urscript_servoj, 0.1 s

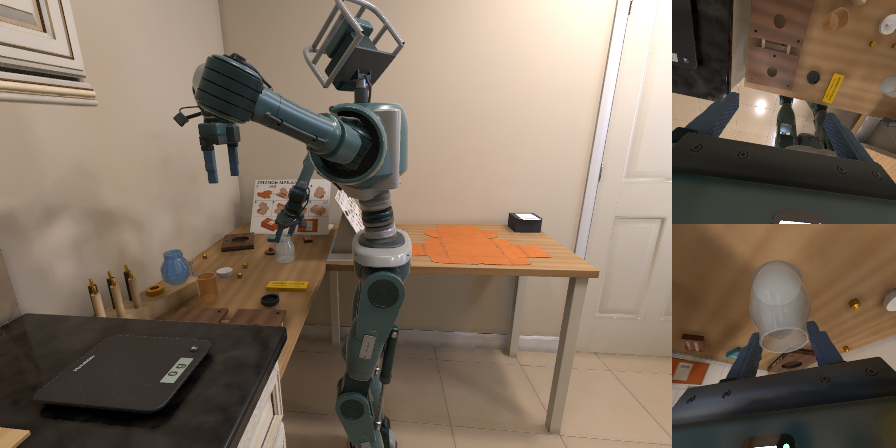R joints 81 55 -127 126 -151 74 -55, 369 -274 105, 40 -24 -88, 52 86 0, 58. L joints 124 57 -100 121 115 -97 64, 354 220 431, 0 0 -100, 0 -100 0, 110. Torso joints 498. Base. Camera -28 1017 536, 13 -95 -28, -99 -13 -3
servoj([1.4063, 0.9592, -2.2087, 2.2065, -2.6368, 1.2847, -0.9635]) # right
rq_move(121) # right
servoj([2.1662, 0.9952, -1.7437, 2.1061, 2.0152, -1.6915, 1.1117]) # left
rq_move(0) # left
set_torso([0.498])
set_base([0.000, 0.000, 0.0000])

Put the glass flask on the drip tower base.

servoj([1.5050, 1.0259, -2.1784, 2.2597, -2.5394, 1.3023, -1.0561]) # right
rq_move(135) # right
